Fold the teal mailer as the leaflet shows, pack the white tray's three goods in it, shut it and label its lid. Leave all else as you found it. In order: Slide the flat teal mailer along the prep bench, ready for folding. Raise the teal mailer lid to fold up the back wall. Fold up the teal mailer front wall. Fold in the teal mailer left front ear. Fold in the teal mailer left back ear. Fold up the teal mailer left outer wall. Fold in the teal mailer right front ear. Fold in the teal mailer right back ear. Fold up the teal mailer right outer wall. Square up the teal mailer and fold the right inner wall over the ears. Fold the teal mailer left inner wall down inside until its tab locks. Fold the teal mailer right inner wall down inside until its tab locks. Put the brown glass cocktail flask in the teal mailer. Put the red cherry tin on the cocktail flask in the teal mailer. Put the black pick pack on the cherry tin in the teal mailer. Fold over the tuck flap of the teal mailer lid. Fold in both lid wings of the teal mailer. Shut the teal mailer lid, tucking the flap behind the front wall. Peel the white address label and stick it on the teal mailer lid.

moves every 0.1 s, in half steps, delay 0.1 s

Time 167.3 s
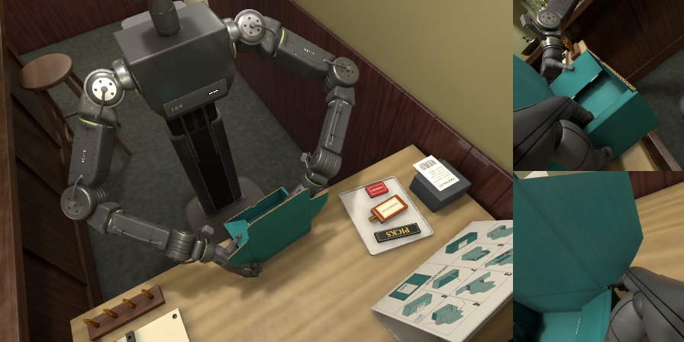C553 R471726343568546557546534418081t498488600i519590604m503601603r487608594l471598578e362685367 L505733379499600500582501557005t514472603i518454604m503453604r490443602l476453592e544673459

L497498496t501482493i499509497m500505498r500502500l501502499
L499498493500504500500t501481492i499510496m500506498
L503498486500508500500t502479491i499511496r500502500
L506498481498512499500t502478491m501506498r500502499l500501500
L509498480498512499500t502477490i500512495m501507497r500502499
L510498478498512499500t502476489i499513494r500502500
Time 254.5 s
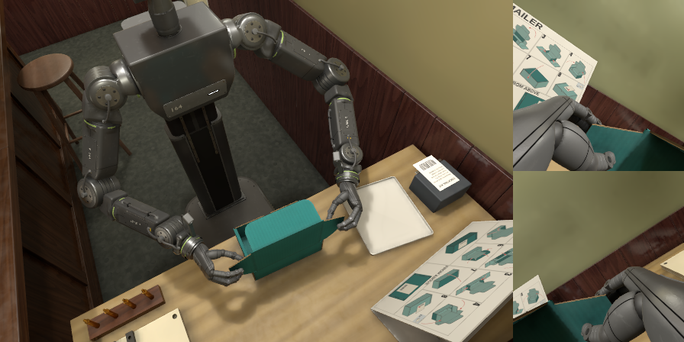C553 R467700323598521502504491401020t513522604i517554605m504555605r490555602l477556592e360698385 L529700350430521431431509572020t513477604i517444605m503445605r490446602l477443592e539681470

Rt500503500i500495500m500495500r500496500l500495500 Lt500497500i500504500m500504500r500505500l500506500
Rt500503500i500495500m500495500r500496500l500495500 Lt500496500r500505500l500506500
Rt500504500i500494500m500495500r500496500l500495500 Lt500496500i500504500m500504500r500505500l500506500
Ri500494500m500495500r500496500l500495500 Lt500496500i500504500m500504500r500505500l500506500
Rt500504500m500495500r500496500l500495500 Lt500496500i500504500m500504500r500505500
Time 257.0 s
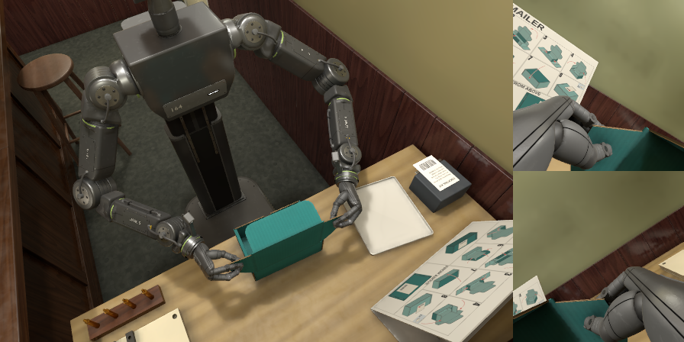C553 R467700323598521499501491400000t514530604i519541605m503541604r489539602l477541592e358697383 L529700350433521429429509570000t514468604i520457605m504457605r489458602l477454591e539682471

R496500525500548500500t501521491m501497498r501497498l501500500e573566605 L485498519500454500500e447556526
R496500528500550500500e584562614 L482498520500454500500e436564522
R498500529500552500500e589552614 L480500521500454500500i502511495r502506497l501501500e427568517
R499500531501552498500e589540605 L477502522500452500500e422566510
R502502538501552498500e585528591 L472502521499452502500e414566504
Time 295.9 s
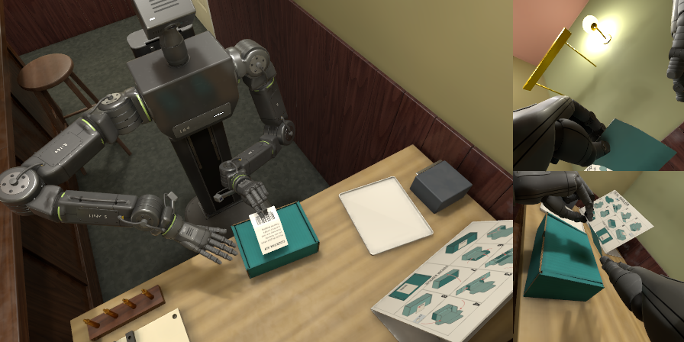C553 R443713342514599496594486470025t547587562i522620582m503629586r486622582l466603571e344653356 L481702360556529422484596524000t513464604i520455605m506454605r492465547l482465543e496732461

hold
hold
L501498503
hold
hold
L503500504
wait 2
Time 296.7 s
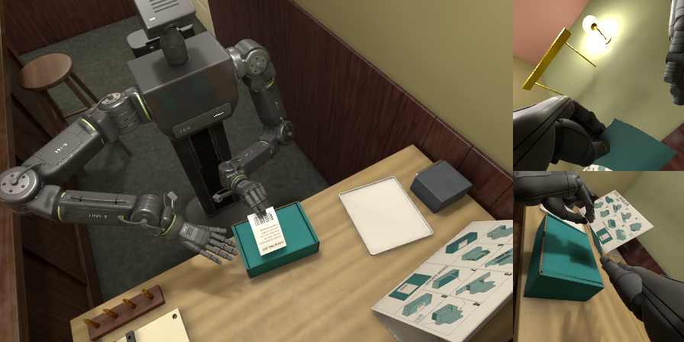C553 R444713342514599496594486470025t547587562i522620582m503629586r486622582l466603571e344653356 L481702359555529422483596524000t513464604i520455605m506454605r492465547l482465543e495732461

L503498504
hold
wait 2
L503516504505504496500
L504534505509508491500
L502548508514510491500
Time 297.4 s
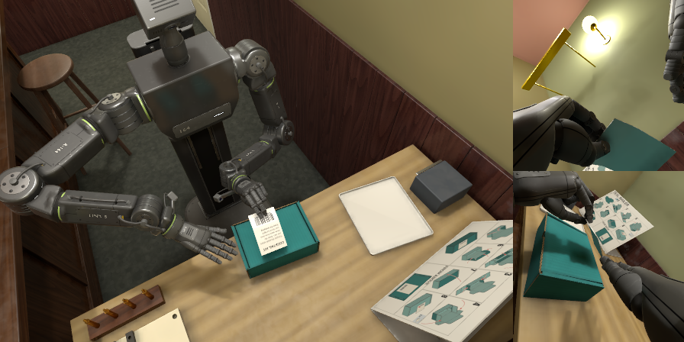C553 R444713342514599496594486470025t547587562i522620582m503629586r486622582l466603571e344653356 L481703360554529421484596525000t513464604i520455605m506454605r492465547l482465543e495732461

L502552513516508495500
L498550517520506502500
L496548520520504504500
L493544521521502507500
L494540519519500506500
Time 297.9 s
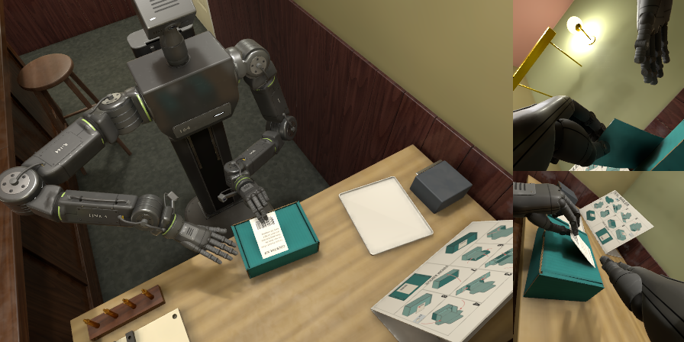C553 R444713343514599496594486470025t547587562i522620582m503629586r486622582l466603571e344653356 L481713362551538423487592537000t513464604i520455605m506454605r492465547l482465543e498732466

L497528514
L500516509508500502500
L500506504504500502500
hold
hold
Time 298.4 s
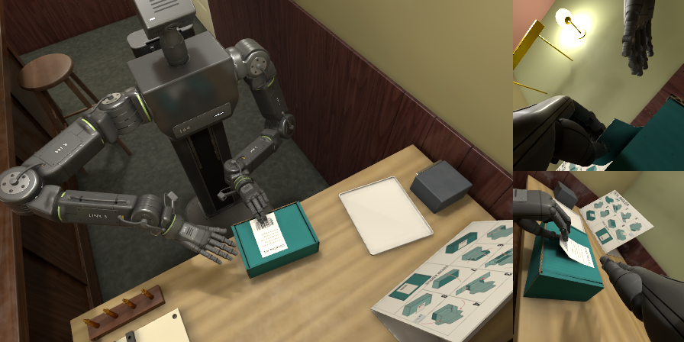C553 R444713342514599496594486470025t547587562i522620582m503629586r486622582l466603571e344653356 L480718364550545426485589544000t513464604i520455605m506454605r492465547l482465543e497732469

R537510515499494502500
R574520527501488503500
R608530536500484504500
R618534539502482505500
R607540537501484503500
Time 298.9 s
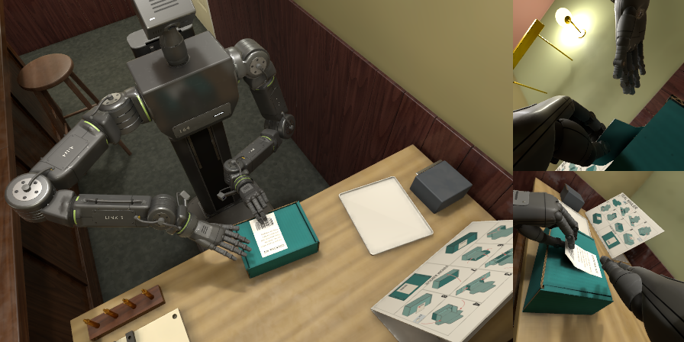C553 R454716346512599497596488476025t547587562i522620582m503629586r486622582l466603571e353653351 L480718364550545426485589544000t513464604i520455605m506454605r492465547l482465543e497732469

R588546534501488503500e605522470
R557550524500492500500
R533552515
R512552507
R505550503
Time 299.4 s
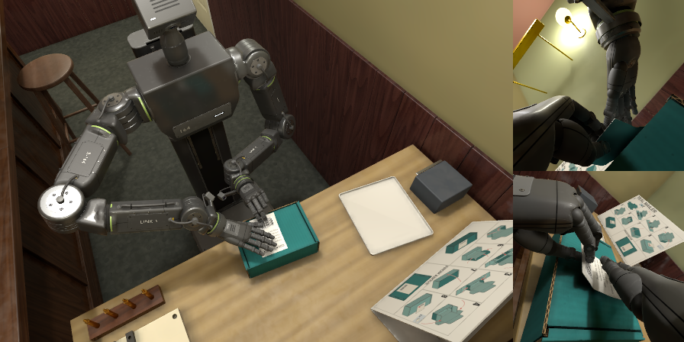C553 R468726350510599498598490482025t547587562i522620582m503629586r486622582l466603571e371658345 L480718364550545426485589544000t513464604i520455605m506455605r492465547l482465543e497732469

R501538503
Rm500499501
Rr500499501
Rm501496505
Ri501498502
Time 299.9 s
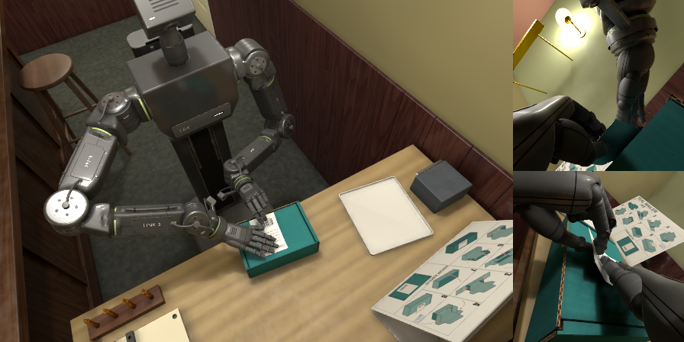C553 R468730351513599497598486483027t547587562i522622579m503633581r485624579l466603571e371663346 L480718364550545426485589544000t513464604i520455605m506455604r492465547l482465543e497732469

Ri501498503r500497504
Ri501497503m500495506r499496504 Lt500495498i500502499m499502499r500499500
Rt500500501m500494507r499496505 L501496503t500498500i500501500m500501500r500499500
Ri501498502r499496505 L502494501t500501500i500499500m500499500r500501500
Ri500497504m500494507r499496505 L502490501t500502500i500499500r500501500
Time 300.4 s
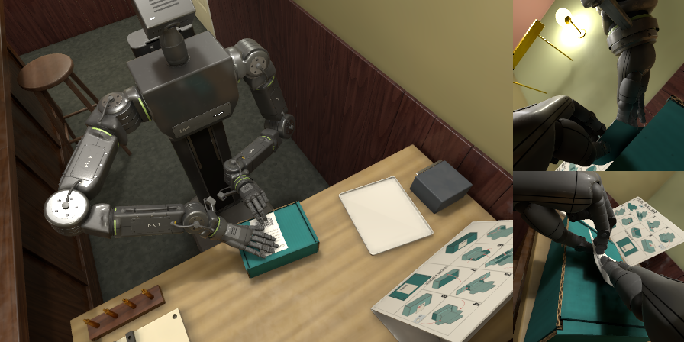C553 R468730350514599497597486483027t547587562i523621580m504632581r485624580l466603571e371663346 L480718364550545426485589544000t513465604i520454605m505454605r492464547l482465543e497732469

Rt501499501m500492509r499495505 L501490503t500502500i500498500m500498500
Rt501499501m500491510r499496505 L496492516t500502500i500497500m500497500
Rm500491510r499495505 L491494529t499505499i500493500m500494500r500500501l500500501
Ri501498502m500493509r499495506 L487496541t499508499i500492500m500492500r500502502l500501503
Ri500498502m499492509 L486494547t498508499r500501505
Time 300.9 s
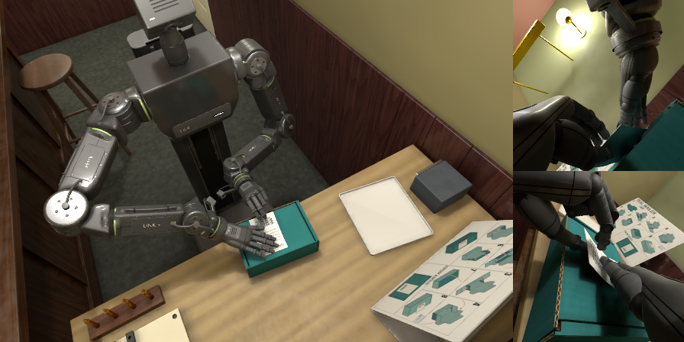C553 R469730351515599497597485483026t547587563i523621581m506631583r486623581l466603571e370663346 L480717365550545426485589544010t514472605i520450605m506450605r492465548l482465543e496732470

Rt499500500m497491510r499495505 L485494553t498507499l501501504e503498536
Ri498497503m496492509r498495505 L491494559r500500503l500500503e512494541
Rt500501499m496491510 L523494562t497502499r500500502
R498512499i498497503m495490510r497495505 L563496559r500500502
L599496552r500500503l501501502
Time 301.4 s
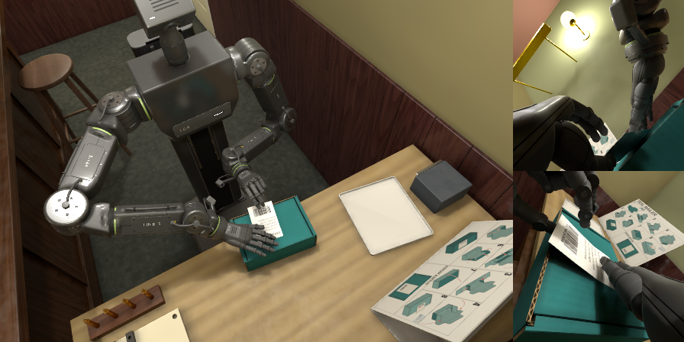C553 R469730351515599497598485484026t547587563i523620581m506631583r486622582l466603571e371663346 L480716376550545426485589543023t512480604i520445605m506445605r492466553l482466548e498732477

Ri499497503m495490511 L617496548t499499500
Rm495489511 L625494547e604432568
L627492546t500498501e604422565
Ri499498502 L627492546t501498501e602410564
Rm496488511r498496504 L622492543t501498501e591406558
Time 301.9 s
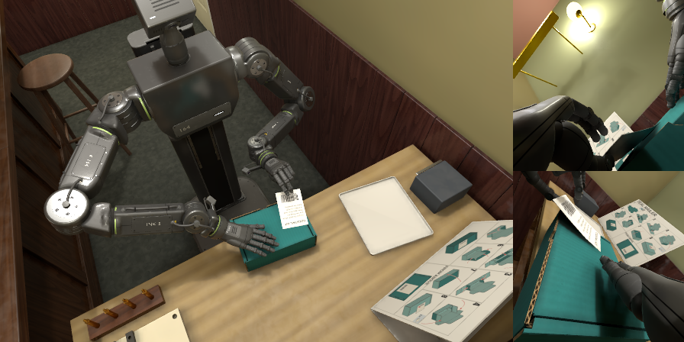C553 R469730351515599497598485484025t547587562i522619582m504630584r485621582l466603571e371663346 L502715385550545426485589544022t511479604i520445605m506445605r492466555l482467550e516721491

Ri499499502m495488512 L588494531t501498500
Lt501498500
Ri500499502m495488512 L519498506
Rm496487512 Lt501499500
hold
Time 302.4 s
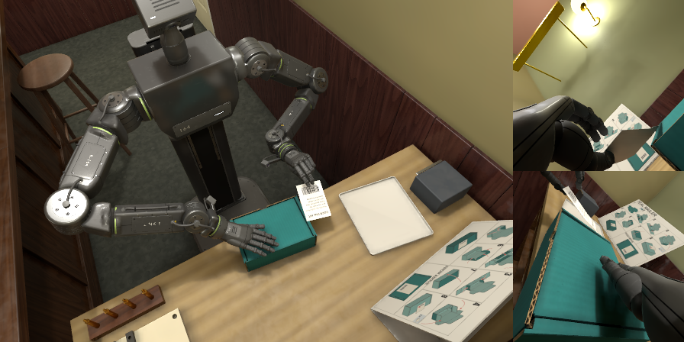C553 R469730351515599497598485484025t547587562i522620582m504630584r485621582l466603571e371663346 L516714390550545426485589544019t512476604i520445605m506445605r492466555l482467550e528708499

Lt501500500
Ri501500500m496486513
hold
L499502497t500501500
Rm495486513 L498502495
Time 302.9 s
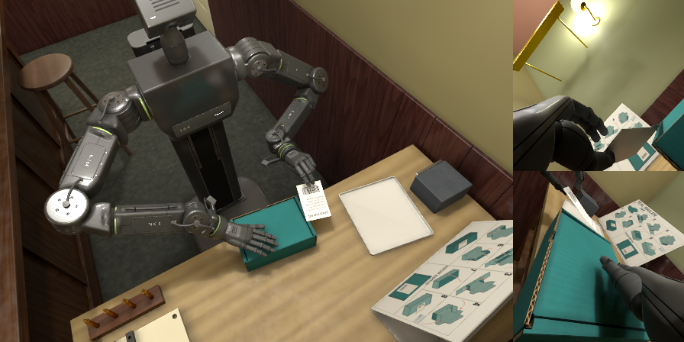C553 R469730351515599497598485484025t547587562i522620582m504630584r485621582l466603571e371663346 L516714390550545426485589544019t513476604i520445605m506445605r492466555l482467550e529708499

Rr499496504
Ri500499500m495485514
hold
hold
Ri500499501 Li500504500m500503500
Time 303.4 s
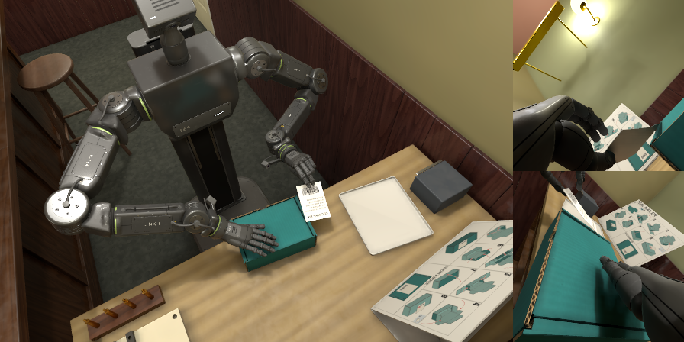C553 R469730351515599496598485484025t547587562i522620581m504630584r485621582l466603571e371663346 L516714390550545426485589544020t513477604i520445605m506445605r492466555l482467550e528709498

Ri500498502m495484514 Li500505500m500504500
Li500505500
Rr500496504 Li500505500m500504500
Ri500498502m495484514 Li500505500m500504501
Rr500497504 Li500505500m500504501
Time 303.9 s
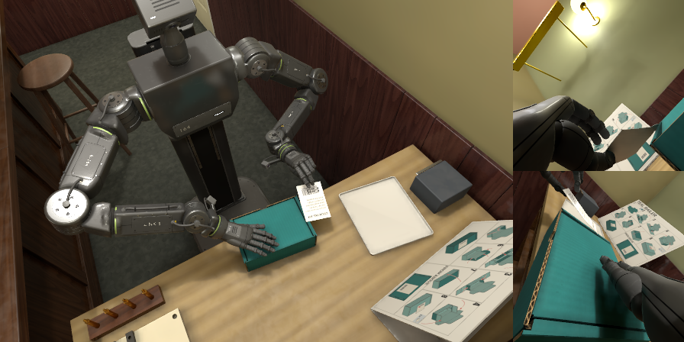C553 R469730351515599496598485484024t547587562i522619582m504629585r485621583l466603571e371663346 L516714390550545426485589543014t513477604i520451605m506449605r492466555l482467550e528709498

Rm495484514 Li500506500m500505500
Li500505500m500506500
Rr499498503 Lt500499500i500503500m500504500
Rm495484515 Lt500494499i499502499m500501499r500500499
Lt500490498i498503498m499502498r500500497l500500498
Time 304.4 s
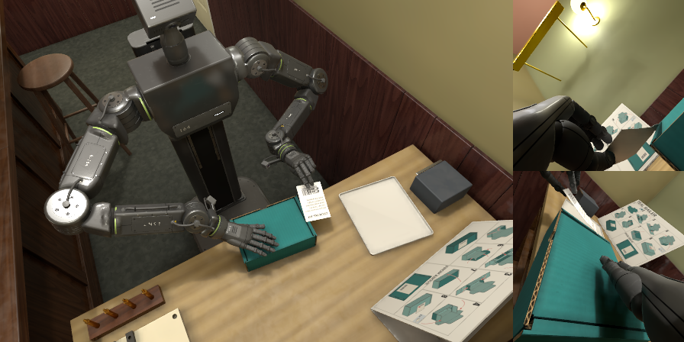C553 R469730351515599496598485484024t547587562i522619582m504629585r485621583l466603571e371663346 L516714390550545426485589543007t513477604i520457606m506456606r492466555l482467550e528709498

Ri500499501m495483515r500498502 Li499502498
Rm495484514 Lt500492498i500502499m500504499
Rm495485514 Li500502499m500504499r500500498l501500498
Rm495484514 Lt501493498r500500498
Rr499498502 Lr499500498l501500498
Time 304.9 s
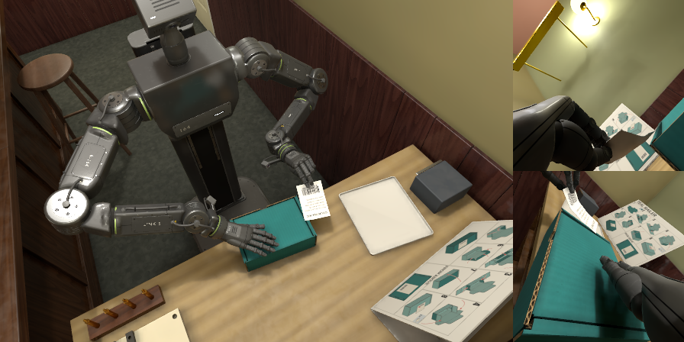C553 R469730351515599497598485484025t547587562i522619582m504630585r485621582l466603571e371663346 L516714390550545426485589543000t513471604i519462604m505458604r492466552l483467547e528709498

Ri500499502m495483515r499499501 Lt501492498r499500498l500500498
Rm495483514 Lr500500498l500500498
Rr500498502 Lr500500498l500500498
Ri500501500m495483515 Lm500503499r500499498
Rm495482515
R494504499r500498501 L499496497497500501500
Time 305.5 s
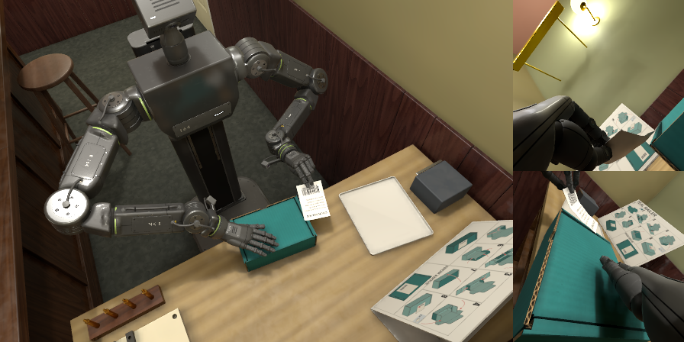C553 R469730351515599497598485484025t547587562i522620582m504629585r485621582l466603571e371663346 L516714390550545426485589544000t513470604i519462604m505458604r492467549l482467544e528709498

R495478502 L500482496489500503500
R494460519504506509500i500501499m495482515 L504468493484498505500
R494460558502510508500m496483514r500500501 L505454491478498506500
R491472600502516505500i500500499e513512498 L509448487476498507500
R491484629499520502500i500499500m501496503r500501499e529534497 L519444478477498506500
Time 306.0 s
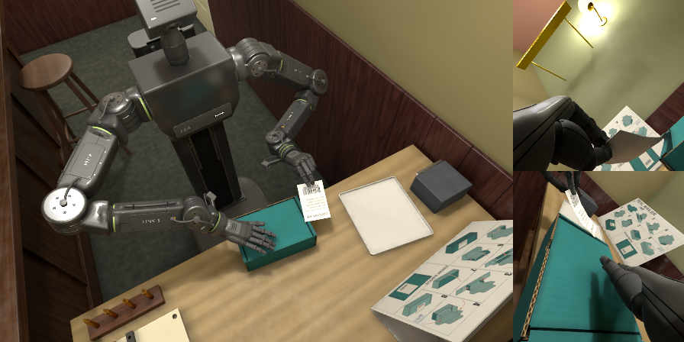C553 R469726353512599498598487482019t547587562i523621581m499617596r485620583l466603571e370661345 L517711388549541423483591537000t513470604i519462604m506459605r492466548l482467544e528710498

R492490641499522497500m499501499r500501499e544548499 L530444471478498506500
R495494645499522497500m503511492e564556498 L538444464481498506500
R495496645500522496500m504514488r500501499e583562502 L541446461484500505500
R495498645500522496500m505513489e612558508 L540446460484500505500
R495510631500520496500e632522508 L535450464486500504500
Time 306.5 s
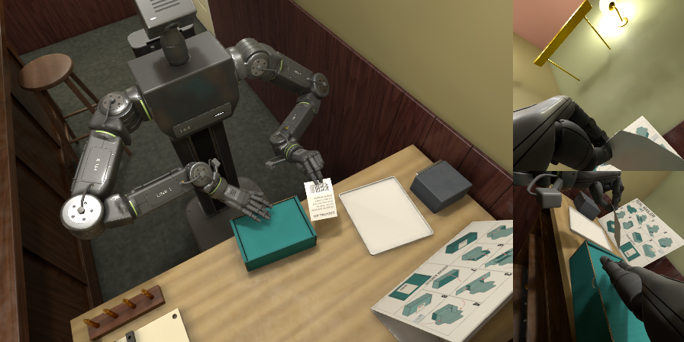C553 R467724379511599495594488469021t547587562i522620581m501621593r485621582l466603571e379670345 L522700383549532419478595524000t513470604i519462604m506459605r492466548l482467544e529711492

R496538596499514497500m501503497e611520512 L524464477
R498566554m500501499e572524514
R499582518500504500500e526540514 L502492496497500501500t502492498m499504498r500499499l500499499
R501578494e500536509
R505554478e487518502
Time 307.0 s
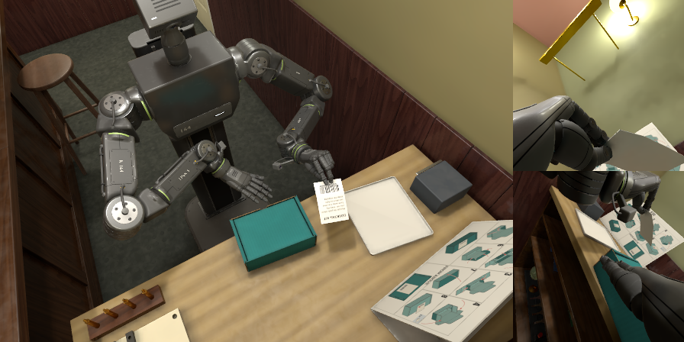C553 R468732396513599494590486460025t547587562i522620581m504629586r485622582l466603571e397676347 L527693378548528417476595519000t513470604i519462604m505459605r492466548l482467544e530711488

R509530466e483500498
R511512463e481488494 L499500502
R513504459e479486493 Lm500503498r499499499l500499500
R514500457l500499501e475494496
R515500456e478492495
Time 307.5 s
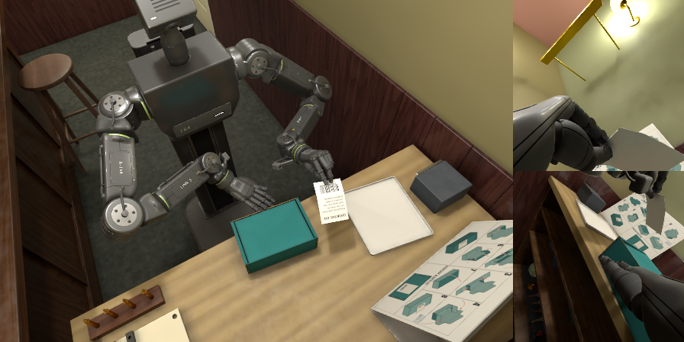C553 R469739391513599494590486460025t547587562i522620581m504629586r486621582l467603572e395678347 L527693378548528417476596518000t513470604i519462604m505459604r492465547l482466543e530711488

R514498457l500501500
R510488465r498501499
R500464487500498500500
R490436501500494500500r498501499
R484408500500490500500r498501499e475432487
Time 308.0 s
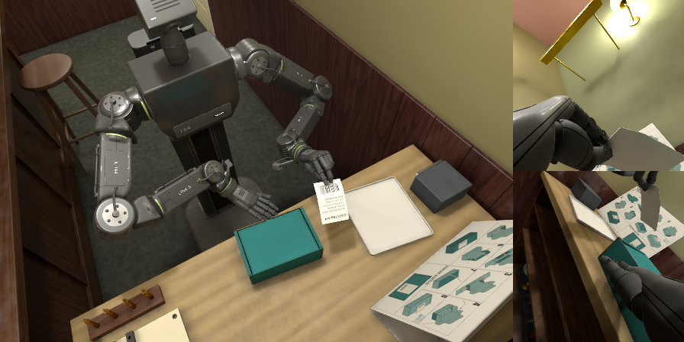C553 R472737384513599494591486460025t547587562i522620581m504629586r486621582l467603572e391675346 L527693378548528417476595518000t513470604i519462604m505459604r491464547l482465543e530711488

R473402483500486500500r499500500e450414487
R451418451500488500500r501500500e411412493
R432444424500490500500
R414462406r501500500
R409470399501494498500
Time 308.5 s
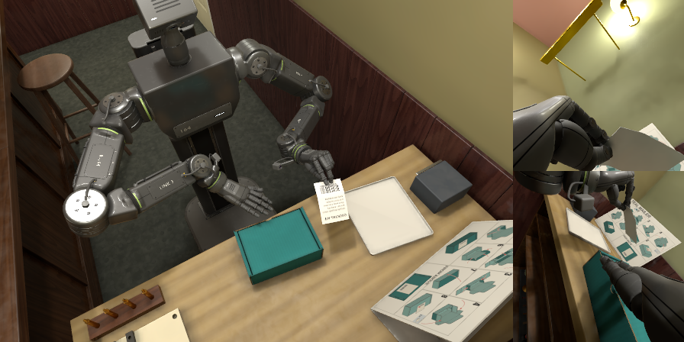C553 R466722378513599495593486467025t547587562i522620581m504629586r485622581l467604572e379661344 L527694378548528417476595518000t513470604i519462604m505459604r491464547l482465543e530711488

R407474395e348452545
R407476395500496500500
R408476396500496500500
R408476396500496500500e383486564
R408476396500496500500e400500564
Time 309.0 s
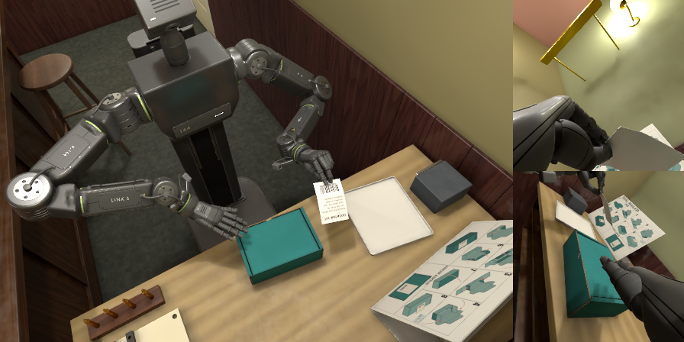C553 R448717358513599496594486470025t547587562i522620581m504629586r485622581l467604572e350652353 L527693378548528417476596518000t513470604i519461604m505459604r491464547l482465543e530711488

R419478406500496500500e418512556
R443484437e451510537
R470492468498498499500e476508519
Re492504507
hold
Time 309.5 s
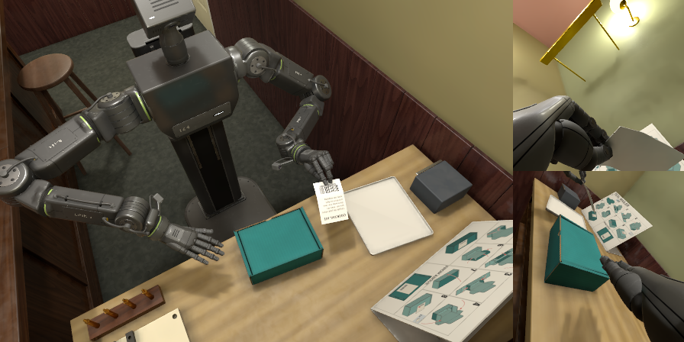C553 R434713342514599496595486472025t547587562i522620581m504629586r485622581l467604572e335653362 L527693378548528417477596518000t513470604i519461604m505459604r491464547l482465543e530711488

hold
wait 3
L500498504
hold
R501500503
L500498504
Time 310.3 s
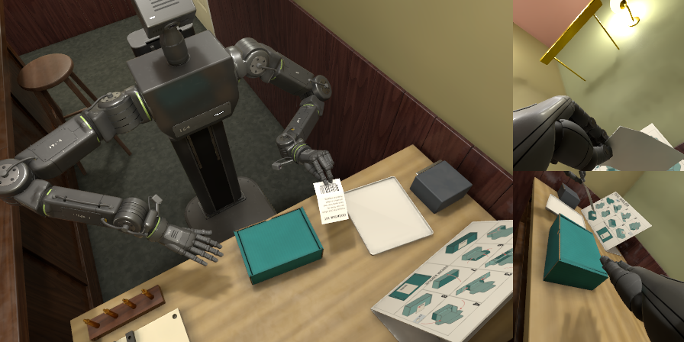C553 R434713341514599496595485472025t547587562i522620581m504629586r485622581l467604572e335653363 L527693378548528417476595518000t513470604i519461604m505459604r491464547l482465543e530710488

hold
hold
L466506486501496498500
L432512470501492494500e452560442
L402518454502490492500e428580418
L389520449502488492500e417578410
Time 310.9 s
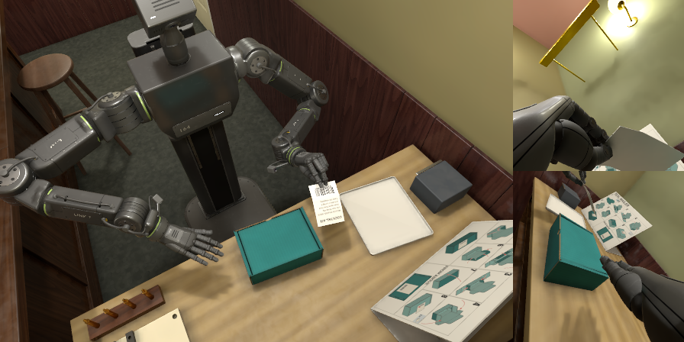C553 R434713342514599496595486472025t547587562i522620581m504629586r485622581l467604572e335653362 L522694376551527418477596518000t513470604i519461604m505459604r491464547l482465543e527714486

L387520448502488492500
L387520448502488492500
L391522450502490492500
L394522452502492492500e398540431
L403524457503494495500e399532448
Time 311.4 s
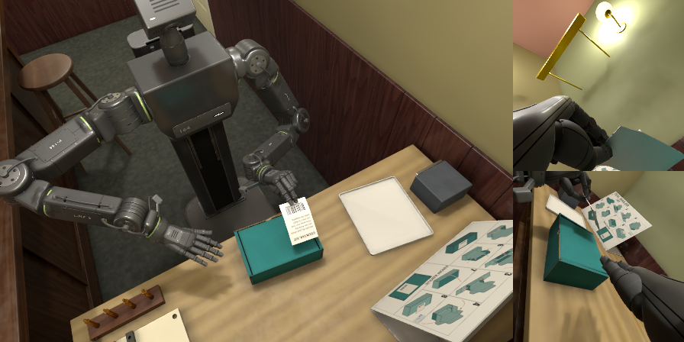C553 R434713341514599496595485472025t547587562i522620581m504629586r485622581l467604572e335653363 L501699365559525423481597517000t513470604i519461604m505459604r491464547l482465543e510727469

L413526462504496497500e409524458
R501498503 L429530468
L441536475504500500500
L462542486506500501500
L477546497512500504500
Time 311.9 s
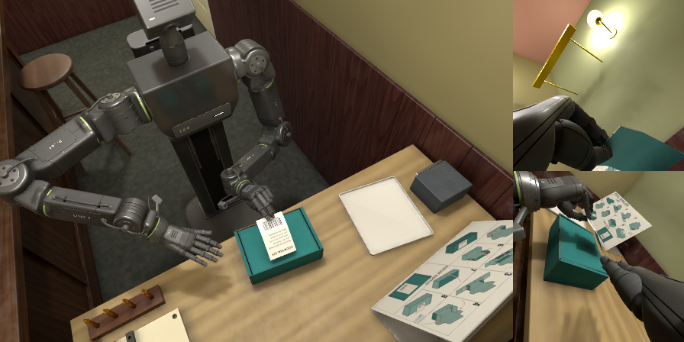C553 R434713341514599496595485472025t547587562i522620581m504629586r485622581l467604572e335653363 L485705358562526426482597519000t513470604i519461604m505459604r491464547l482465543e493732460

L489546508515500506500
L494546515520500509500
L495544518522502510500
L496538516521500507500
L498526512515500506500
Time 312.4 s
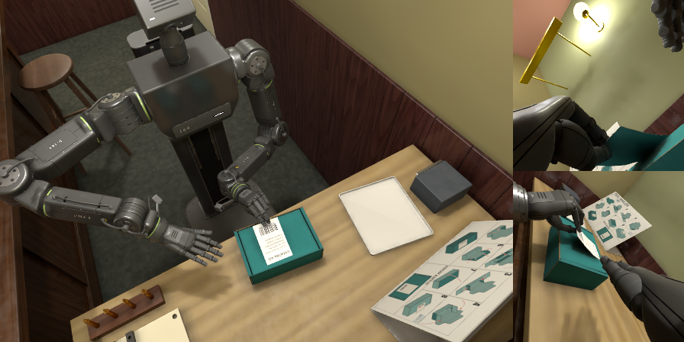C553 R434713341514599496595485472025t547587562i522620581m504629586r485622581l467604572e335653363 L483714359560537429478593530000t513470604i519461604m505459604r491464547l482465543e490733462

hold
L500506504t502492497m500502499
hold
hold
hold
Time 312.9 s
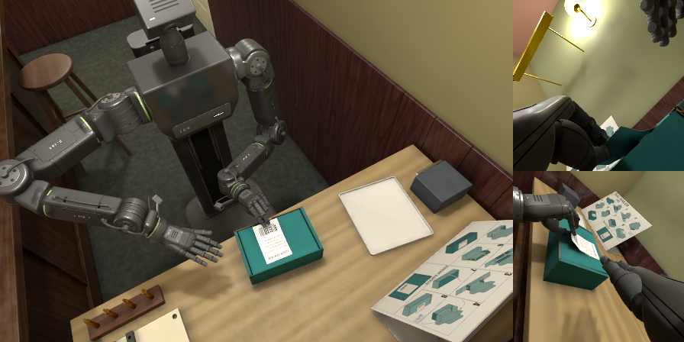C553 R434713341514599496595485472025t547587562i522620581m504629586r485622581l467604572e335653363 L482717360560541431477591535000t514470604i519461604m505459604r491464547l482465543e489733464

R536504508501496503500
R573512512501494503500
R605518516501492503500
R618520518501492503500
R621520520499490502500e626498439
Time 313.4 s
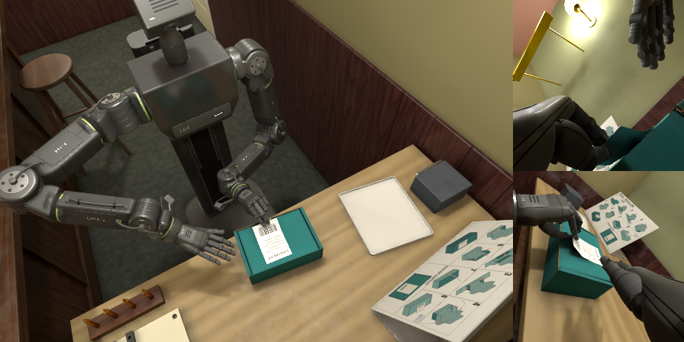C553 R444715342512599497596487475025t547587562i522620581m504629586r485622581l467604572e343652356 L482717360560541431477591535000t514470604i519461604m505459604r491464547l482465543e489733464

R621522520499490502500
R617524520499490502500
R606528519499492502500
R578536515
R549544510
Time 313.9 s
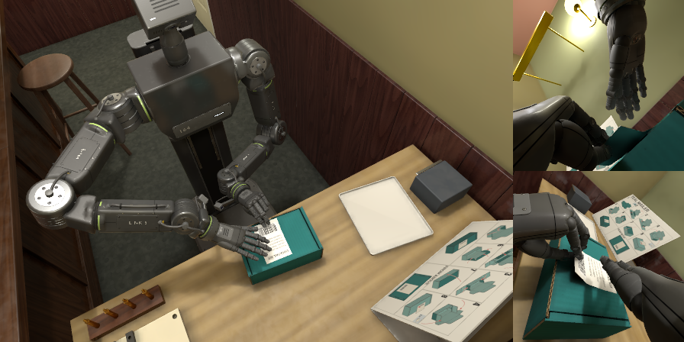C553 R466720346510599498598489481025t547587562i522620581m504629586r485622581l467604572e367653346 L482717360560542431477591535000t514470604i519461604m505459604r491464547l482465543e488733464

R522548505
R509548505
R502548501 L501498503
R501546503
R499536502m500499501
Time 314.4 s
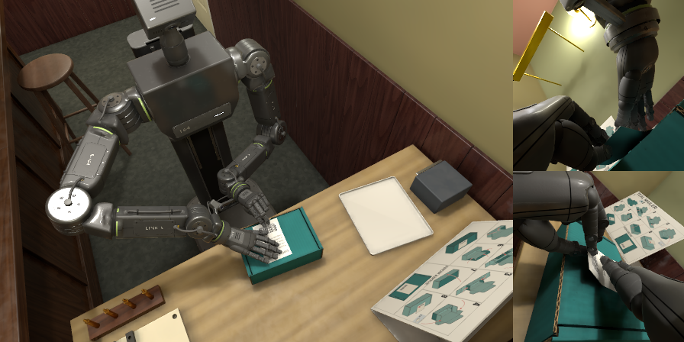C553 R471729346511599497598489482026t547587562i522620581m504631583r485623581l467604572e374660345 L482717360560541431477591535000t514470604i519461604m505459604r491464547l482465543e489733464

R499528502501500503500m500496505
Ri500499502m500495506
Rt500499501m500493509
Rm500492510r500496505
Rt500499502i500497504r500495506
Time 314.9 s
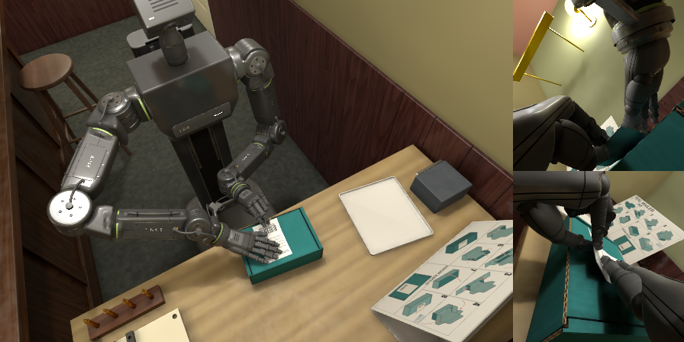C553 R471731346515599496597484482029t546588562i523624577m504634579r485625577l467604572e373664345 L482717360560541431477591535000t514470604i519461604m505459604r491464547l482465543e489733464

Rt500499502i500496505m500491511 Lt500494498i500502499
Ri500495506m500490512r499494507 L502498501t500498500i500501500m500501500
Ri500495506m499490512r499494507 L502496501t500501500i500499500m500499500
Rt501499501i500495507m499489513r499494507 L503496499t500501500i500498501m500498500
Ri500494507m499488513r499493508 L503496499t500501500i500497501m500497500
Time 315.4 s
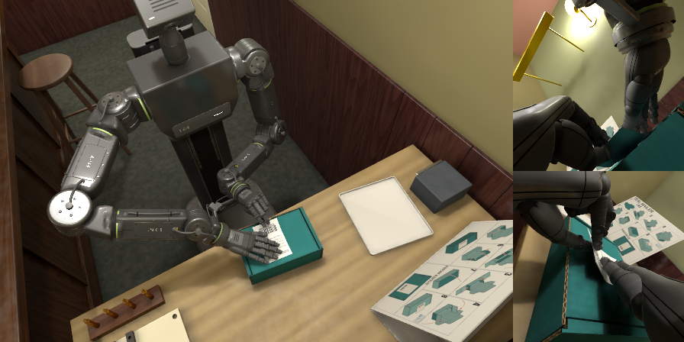C553 R471731346516599496597484483028t546587563i523623578m504633580r485624578l467604572e373664345 L482717360560541431477591535000t514472604i519462604m506459605r491464547l482465543e489733464

Rm500489512 L503496499t500502499i500496501m500497500
Rt502500500i499493507m500489513r499493508 Lt500506500i500491501m500492500r500501501l500500501
Rm500488513r500492508 Lt499508500i501486501m500490501r501502503l500501503
Rt501500499i500494507m500487513r500492509 Lt499508500i501490500r500500504
Ri500494507m500488513r500492509 Lt499506500i501490499r500501503l501501504
